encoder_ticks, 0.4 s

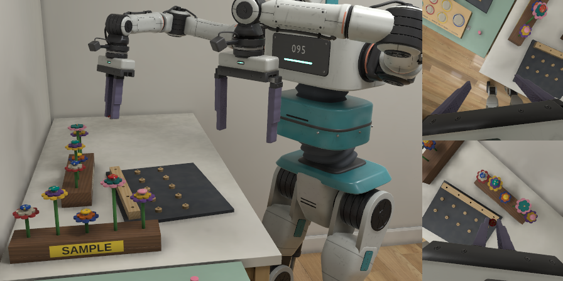R joints 113 66 -109 93 97 -83 21, 504 -398 213, 15 2 -99, 8 -100 -1, 21. L joints 113 33 -96 95 -70 95 -108, 460 138 281, 0 0 -100, 17 -99 0, 128. Torso joints 380. Camera 1198 937 602, -60 -74 -30, -78 62 1
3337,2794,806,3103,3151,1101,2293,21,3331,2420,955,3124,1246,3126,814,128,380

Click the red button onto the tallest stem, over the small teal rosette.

3320,2715,821,2817,3175,1069,2109,13,3331,2421,955,3124,1246,3126,814,128,380
